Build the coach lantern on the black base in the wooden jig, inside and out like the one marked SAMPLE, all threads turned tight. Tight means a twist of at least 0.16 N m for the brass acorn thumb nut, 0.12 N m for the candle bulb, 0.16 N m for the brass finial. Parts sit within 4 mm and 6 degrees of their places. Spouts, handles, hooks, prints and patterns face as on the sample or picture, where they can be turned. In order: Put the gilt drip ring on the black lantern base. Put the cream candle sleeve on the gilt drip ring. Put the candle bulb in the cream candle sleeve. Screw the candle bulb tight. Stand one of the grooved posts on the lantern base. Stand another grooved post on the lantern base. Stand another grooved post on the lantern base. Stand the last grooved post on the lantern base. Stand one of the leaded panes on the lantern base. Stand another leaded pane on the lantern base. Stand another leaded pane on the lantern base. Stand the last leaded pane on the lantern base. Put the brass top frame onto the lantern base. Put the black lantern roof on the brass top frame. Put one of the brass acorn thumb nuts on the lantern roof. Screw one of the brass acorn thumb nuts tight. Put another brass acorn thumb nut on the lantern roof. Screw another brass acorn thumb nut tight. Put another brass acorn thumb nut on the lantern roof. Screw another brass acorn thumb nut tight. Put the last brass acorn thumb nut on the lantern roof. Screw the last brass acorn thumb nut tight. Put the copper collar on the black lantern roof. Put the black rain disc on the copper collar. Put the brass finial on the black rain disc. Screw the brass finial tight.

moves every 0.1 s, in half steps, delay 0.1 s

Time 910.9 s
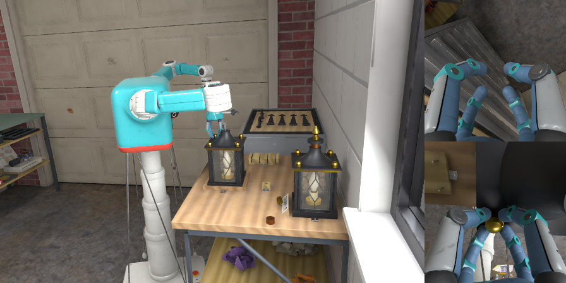C517 R497611624500600500420500440020t500484623i515500623m500517623r480500624e501554552 L487603753500600501400500507033t500523623i523500623m500477623r477500623e430547798

Rt500490501i515500500r493500500
Ri512500501m500508501
Ri505500500
hold
hold
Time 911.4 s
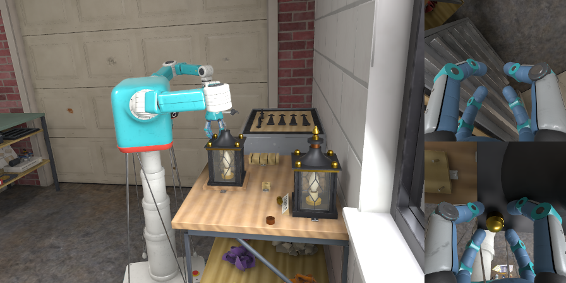C517 R497611624500600500420500440041t500473623i528500623m500528623r473500624e501554552 L487603753500600501400500507033t500523623i523500623m500477623r477500623e430547798

Ri500500501
hold
R500494500
R500482500
R497466500
R499450498
R499440496
R501434492
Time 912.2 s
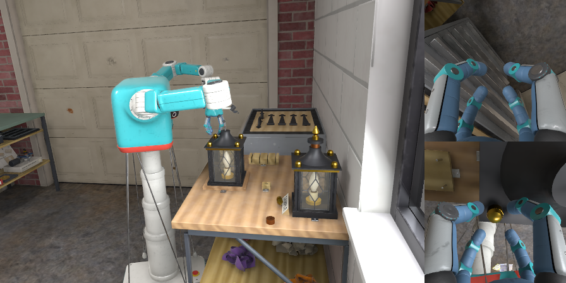C517 R497605624500600500420500440041t500473623i528500624m500528623r473500624e501551552 L487603753500600501400500507033t500523623i523500623m500477623r477500623e430548798

R503434488
R506442482
R509448475
R511456469
R513466464
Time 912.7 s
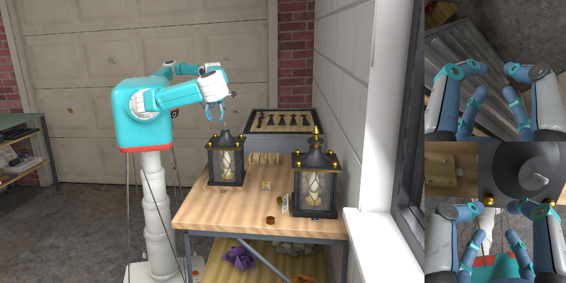C517 R499589620500600500420500440041t500473623i528500624m500528623r472500624e497543548 L487603753500600501400500507033t500523623i523500623m500477623r477500623e430548798

R515476458
R518484452
R522492444
R524500437
R527510430e456506448
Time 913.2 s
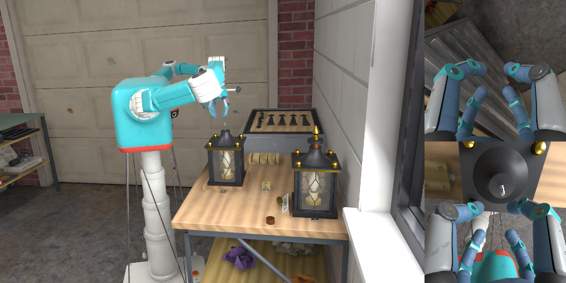C517 R504583608500600501420500440041t500473623i528500624m500528623r472500624e490541538 L487603753500600501400500507033t500523623i523500623m500477623r477500623e430548798

R529520424e452506449
R534526414
R536530407
R538532403
R538532403
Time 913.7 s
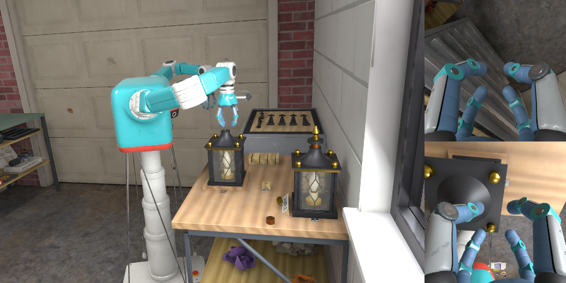C517 R512589586500600501420500440041t500473623i528500624m500528623r472500624e476544524 L487603753500600501400500507033t500523623i523500623m500477623r477500623e430547798

R539532405
R537532405
R537532405
R538532403
R538532406
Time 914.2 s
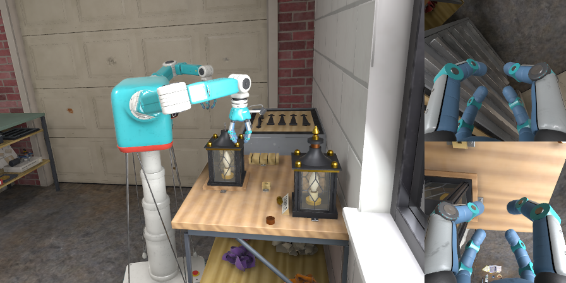C517 R523599560500600500420500440041t500473623i528500624m500528623r472500624e465547517 L487603753500600501400500507033t500523623i523500623m500477623r477500623e430547798

R538532409
R534530417
R528530426
R524532437
R522536441e507510502
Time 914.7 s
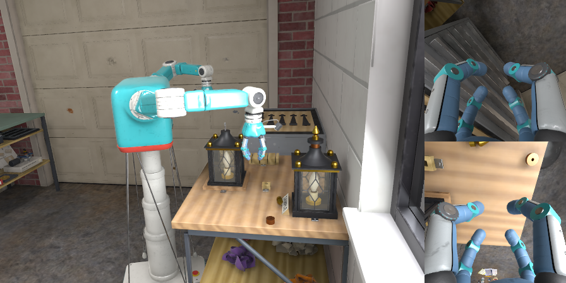C517 R532608537500600500420500440041t500473623i528500624m500528623r472500624e463550515 L487603753500600501400500507033t500523623i523500623m500477623r477500623e430547798

R523540446
R521542450
R518548455
R515552460
R513556464
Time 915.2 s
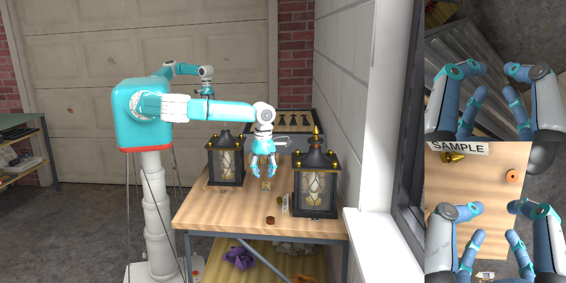C517 R538620522500600500420500440041t500473623i528500624m500528623r472500624e467555516 L487603753500600501400500507033t500523623i523500623m500477623r477500623e430547798

R511562469
R510568474
R509568480
R504570486
R503570490
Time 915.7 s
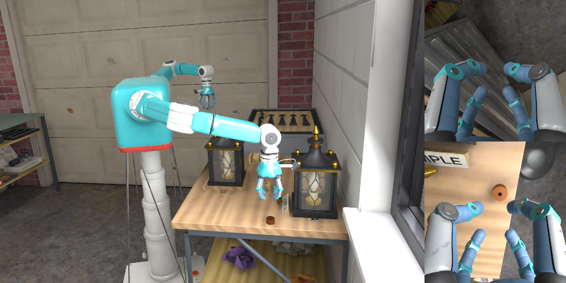C517 R541637514500600500420500440041t500473623i528500624m500528623r472500624e472564518 L487603753500600501400500507033t500523623i523500623m500477623r477500623e430547798

R501556494
R500540497
R499520498
hold
R498496501
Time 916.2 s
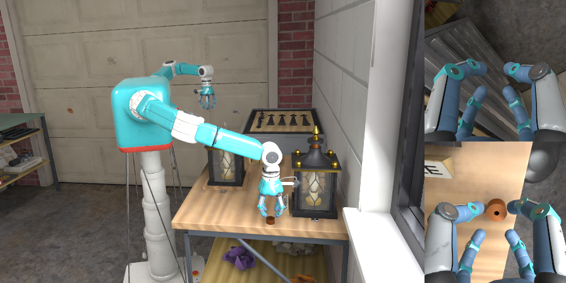C517 R541651513500600500420499440041t500473623i528500624m500528623r472500624e475572521 L487603753500600501400500507033t500523623i523500623m500477623r477500623e430547798

hold
R500498500
R499508498
R499518498
R497524500
R498526501
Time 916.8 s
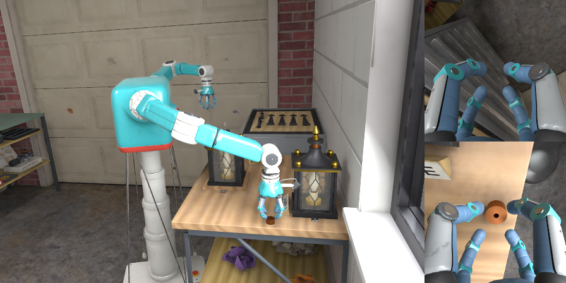C517 R541653512500600500420500440041t500473623i528500624m500528623r472500624e475573521 L487603753500600501400500507033t500523623i523500623m500477623r477500623e430547798

R499520498502500499500
R499514498
hold
R498500501
hold
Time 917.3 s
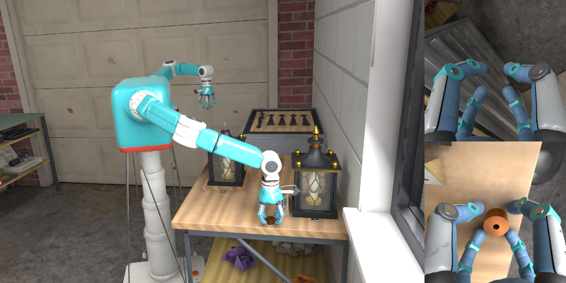C517 R541658512500600500420500440041t500473623i528500624m500528623r472500624e476576522 L487603753500600501400500507033t500523623i523500623m500477623r477500623e430547798

hold
Rt500505500i495500500m500496500r505500500
Ri494500500m500495500r506500500
Rt500505500i494500500m500495500r506500500
Rt500505500i494500500m500495500r506500500
Rt500505500i494500500m500495500r506500500
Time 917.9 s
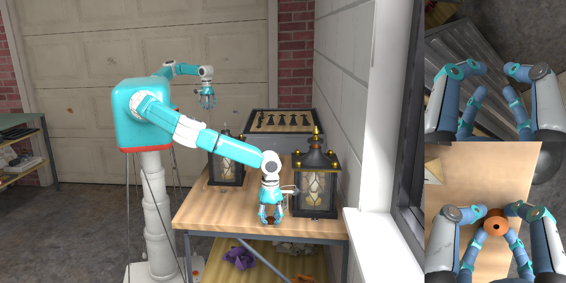C517 R541658512500600500420500440032t500478623i523500624m500523623r478500624e476576522 L487603753500600501400500507033t500523623i523500623m500477623r477500623e430547798

Rt500505500i494500500m500495500r506500500
Rt500505500i493500499m500495500r506500499
Rt500502499i495500498m500496499r505500498
Rt500507496i487500494m500489495r513500494
Rt500512493i480500489m500481490r519500489
R500494500t500514493i478500488m500480489r522500488
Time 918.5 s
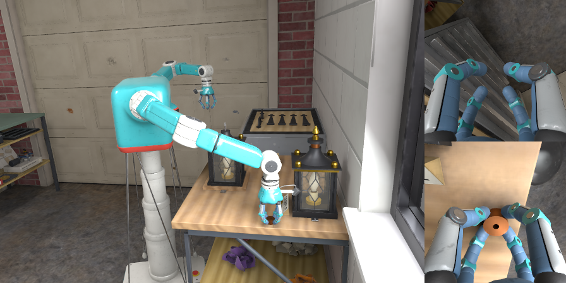C517 R541658512500600500420500440024t500482623i519500624m500520624r482500624e476576522 L487603753500600501400500507033t500523623i523500623m500477623r477500623e430547798

R500480500r521500488
R500460500r520500489
R497434500
R497416500
R495412504
